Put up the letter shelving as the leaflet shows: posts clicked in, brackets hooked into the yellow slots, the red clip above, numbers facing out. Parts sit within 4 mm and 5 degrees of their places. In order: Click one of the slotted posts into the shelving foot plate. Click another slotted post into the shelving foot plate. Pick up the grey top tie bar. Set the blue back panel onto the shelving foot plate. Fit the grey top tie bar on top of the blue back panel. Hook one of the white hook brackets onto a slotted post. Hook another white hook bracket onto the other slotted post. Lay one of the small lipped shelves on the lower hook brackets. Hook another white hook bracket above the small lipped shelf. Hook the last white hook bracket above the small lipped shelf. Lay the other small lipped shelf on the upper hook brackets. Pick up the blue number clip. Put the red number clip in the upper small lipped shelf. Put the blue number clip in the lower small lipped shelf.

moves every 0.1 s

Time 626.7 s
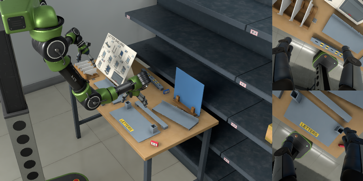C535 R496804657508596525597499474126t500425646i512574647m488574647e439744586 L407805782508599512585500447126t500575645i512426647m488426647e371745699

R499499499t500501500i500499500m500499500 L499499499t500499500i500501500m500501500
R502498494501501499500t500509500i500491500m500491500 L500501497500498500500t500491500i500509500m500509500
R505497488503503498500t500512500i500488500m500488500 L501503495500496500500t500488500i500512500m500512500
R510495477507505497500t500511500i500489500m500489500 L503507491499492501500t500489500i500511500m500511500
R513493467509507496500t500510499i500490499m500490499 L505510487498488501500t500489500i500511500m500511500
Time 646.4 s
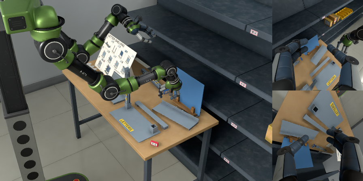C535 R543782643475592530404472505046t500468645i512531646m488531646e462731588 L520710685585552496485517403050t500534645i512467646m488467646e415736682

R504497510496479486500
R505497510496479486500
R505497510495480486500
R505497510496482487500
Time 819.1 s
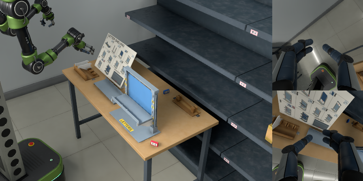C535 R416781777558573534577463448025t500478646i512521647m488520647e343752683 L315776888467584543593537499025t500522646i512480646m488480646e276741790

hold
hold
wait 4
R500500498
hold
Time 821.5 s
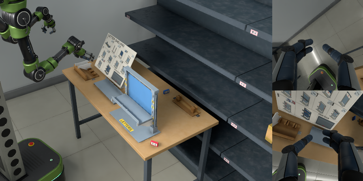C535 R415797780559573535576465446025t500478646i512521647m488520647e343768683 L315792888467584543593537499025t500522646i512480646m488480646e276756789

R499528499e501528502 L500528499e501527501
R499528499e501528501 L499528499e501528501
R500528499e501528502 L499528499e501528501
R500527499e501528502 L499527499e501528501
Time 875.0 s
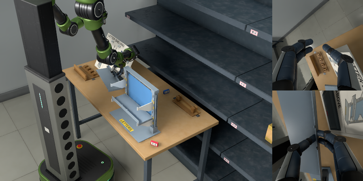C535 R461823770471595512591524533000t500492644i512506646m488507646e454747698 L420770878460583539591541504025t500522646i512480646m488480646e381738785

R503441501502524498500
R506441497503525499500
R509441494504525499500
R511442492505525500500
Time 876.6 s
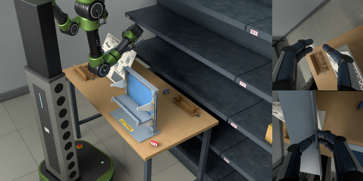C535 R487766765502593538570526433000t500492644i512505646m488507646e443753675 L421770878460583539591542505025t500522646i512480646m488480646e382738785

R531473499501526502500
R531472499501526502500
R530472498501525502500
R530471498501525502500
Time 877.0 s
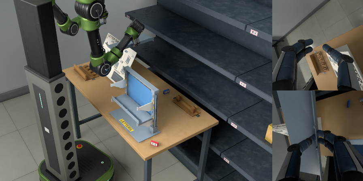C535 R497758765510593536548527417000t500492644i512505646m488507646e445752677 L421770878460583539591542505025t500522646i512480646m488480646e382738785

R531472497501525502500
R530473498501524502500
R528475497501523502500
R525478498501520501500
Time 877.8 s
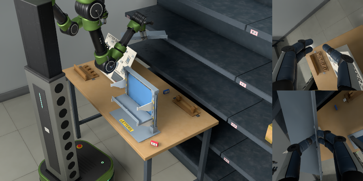C535 R513746764521593531510529405000t500492644i512505646m488507646e452751683 L421770878460583539591542505025t500522646i512480646m488480646e382738785

hold
R501497499501502499500
hold
hold
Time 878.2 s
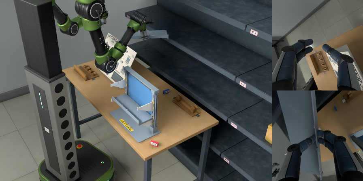C535 R514745764522593530506530405000t500492644i512505646m488507646e452751683 L421770878460583539591542505025t500522646i512480646m488480646e382738785

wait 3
L500499498
hold
hold
B500500498
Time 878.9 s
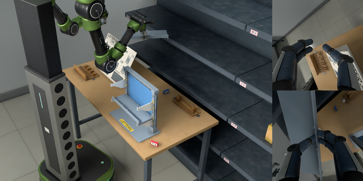C535 R514745764522593531506530405000t500492644i512505646m488507646e452751683 L421770878460583539591542505025t500522646i512480646m488480646e382738785

B500501491
B500501482
R499498498 B499502472
B499503463
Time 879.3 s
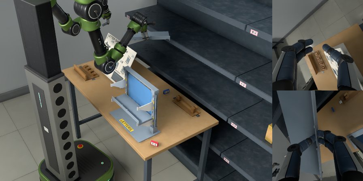C535 R517745758524593529502530405000t500492644i512505646m488507646e451751680 L430770876462583541591542500025t500522646i512480646m488480646e386738785

B499504455
B499504447
B499505439
B499506433
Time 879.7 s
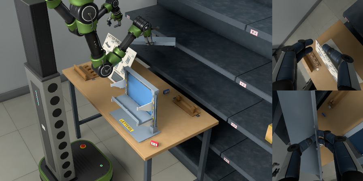C535 R524745738528593525487530405000t500492644i512505646m488507646e447751670 L456770867468583546590542486025t500522646i512480646m488480646e399738784

B499506427
B499506423
B499506420
B499506418
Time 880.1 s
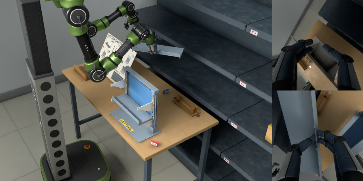C535 R529745707533593519466530411000t500492644i512505646m488507646e439751658 L491770848479583552584542467025t500522646i512480646m488480646e417738780

B499506416
B498507416
L498499499499500500500 B498507418
R498498500 B499506421
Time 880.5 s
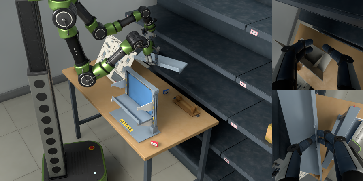C535 R526745672537593510445530422000t500492644i512505646m488507646e427751647 L524770818492583555574542447025t500522646i512480646m488480646e436738770

B499506425
B499506429
B499505435
B499505441
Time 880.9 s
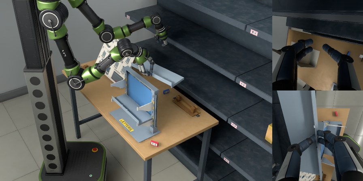C535 R517745643538593502430530435000t500492644i512505646m488507646e415751640 L546770787504583555561542433025t500522646i512480646m488480646e449738759

B499504449
B499503457
B499502466
B499502475
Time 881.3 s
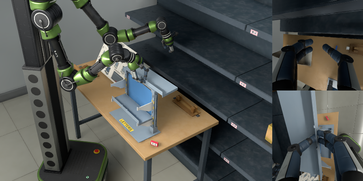C535 R508745627538593497422530445000t500492644i512505646m488507646e406751637 L555770765511583554551542425025t500522646i512480646m488480646e456738750

B500502485
B500501494
hold
hold
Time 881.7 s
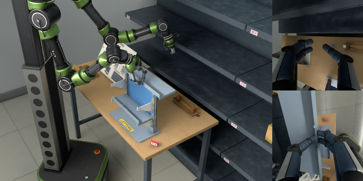C535 R506745624538593496421530447000t500492644i512505646m488507646e404751636 L557770761513583554549542424025t500522646i512480646m488480646e458738748

hold
hold
R492503504
R486508510500500500500
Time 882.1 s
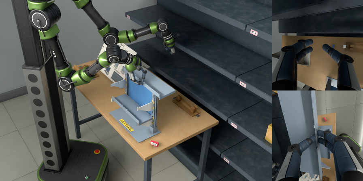C535 R506745624538593496421530447000t500492644i512505646m488507646e404751637 L557770761513583554549542424025t500522646i512480646m488480646e457738748

R477516517
R470521523499500501500
R462527528499500502500
R456531533499499502500
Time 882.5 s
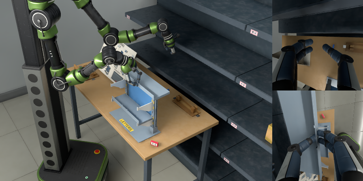C535 R498751631536593495420528446000t500492644i512505646m488507646e393753640 L557770761513583554549542424025t500522646i512480646m488480646e457738748

R453535535499499502500
R452537537499499502500
R455538539499500502500
R459540539
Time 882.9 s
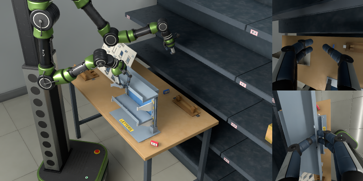C535 R483764642534594494420525446000t500492644i512505646m488507646e372752643 L557770761513583554549542424025t500522646i512480646m488480646e458738748

R468538539500501501500
R477537537500500501500
R490532532
R501528525
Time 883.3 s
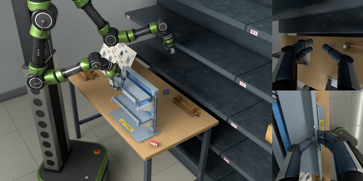C535 R475776654532594493419523446000t500492644i512505646m488507646e360749639 L557770761513583554549542424025t500522646i512480646m488480646e458738748

R508521518
R509516512
R506509507
hold
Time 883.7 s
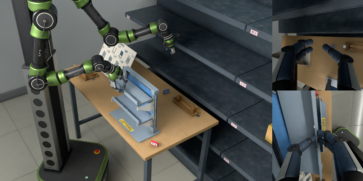C535 R478782659532595493419523446000t500492644i512505646m488507646e362750638 L557770761513583554549542424025t500522646i512480646m488480646e458738748

hold
hold
hold
hold
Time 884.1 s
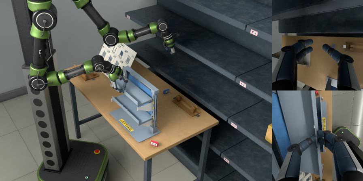C535 R478783660532595493419523446000t500492644i512505646m488507646e362750638 L557770761513583554549542424025t500522646i512480646m488480646e458738748

R501499501499501501500
R503499501498501502500
R503501502497501503500
R503502502497500504500
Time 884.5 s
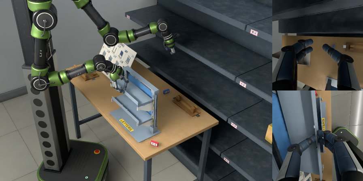C535 R479783660529595491418520446000t500492644i512505646m488507646e365751638 L557770761513583554549542424025t500522646i512480646m488480646e458738748

R502503502498500503500
R501504502498500503500
R501504502
R502504502
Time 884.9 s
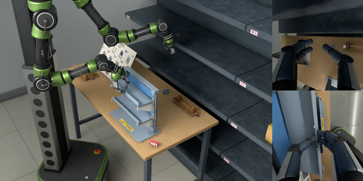C535 R480785660526596488418515445000t500492644i512505646m488507646e368751638 L557770761513583554549542424025t500522646i512480646m488480646e458738748

R502504502501500499500
R501505501501500498500
R500506500502500497500
R499505500502500497500
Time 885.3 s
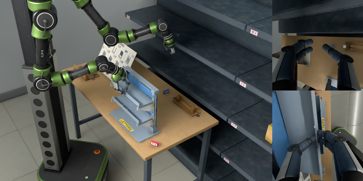C535 R480787661527596489418517446000t500492644i512506646m488507646e368751638 L557770761513583554549542424025t500522646i512480646m488480646e458738748

R499505500502500497500
R499504500502500497500
hold
R499501500
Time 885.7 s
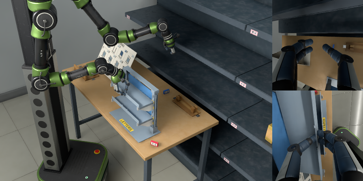C535 R480789661529595491418520446000t500492644i512506646m488507646e366751638 L557770761513583554549542424025t500522646i512480646m488480646e458738748

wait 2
Rt500520489i500484493m500484493
R499498500t500507497i500494498m500494498
R498493501t500499500i500501500m500501500
R497486502501500499500t500498500i500502500m500502500
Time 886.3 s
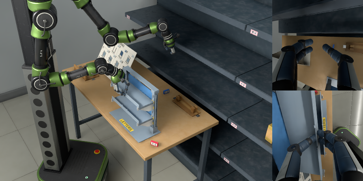C535 R480788661530595491418520446000t500491645i512507647m488508646e365751638 L557770761513583554549542424025t500522646i512480646m488480646e458738748

R497475503501500498500t500497499i500503499m500503499
R499467500501500498500t500496499i500503499m500503499
R513467488501499499500t500489501i500512500m500511500
R528473474500498501500
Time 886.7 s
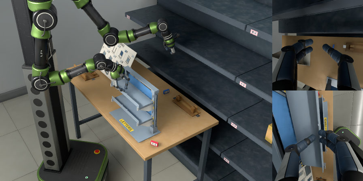C535 R480781661531595492419522446006t500487644i512510646m488511646e366751638 L557770761513583554549542424025t500522646i512480646m488480646e458738748

R542480462500496503500
R549486455499495504500
R551489451499495504500
R551490449499495503500t500499500
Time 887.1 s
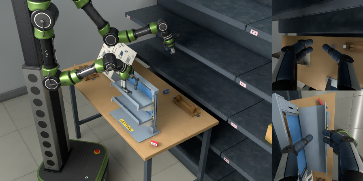C535 R495775648528596494421519442025t500479645i512520647m488521647e384753642 L557770761513583554549542424025t500522646i512480646m488480646e458738748

R550490449499495503500
R549490449499494503500
R546490451499494503500
R543490454500495503500
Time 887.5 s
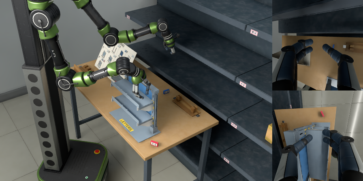C535 R511772631525597495424516437026t500478645i512521647m488521647e404751639 L557770761513583554549542424025t500522646i512480646m488480646e457738748

R538491459500496503500
R533492465500496502500
R526494472500497502500
R520495478500497501500
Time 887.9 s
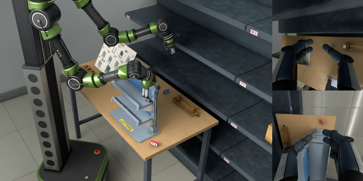C535 R522770620522597496426514434026t500478645i512521647m488521647e419746632 L557770761513583554549542424025t500522646i512480646m488480646e457738748

R512496486
hold
hold
hold
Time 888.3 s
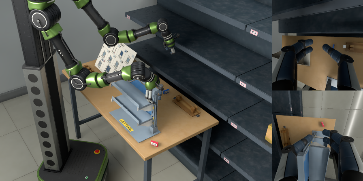C535 R526769616521598496427513433026t500478645i512521647m488521647e423744630 L557770761513583554549542424025t500522646i512480646m488480646e457738748

hold
R499501500 L499500500
R499505500e502505500 L499504500e502504500
R499511500e502511500 L499511500e502511500
R499518500e502519500 L499519500e502519500
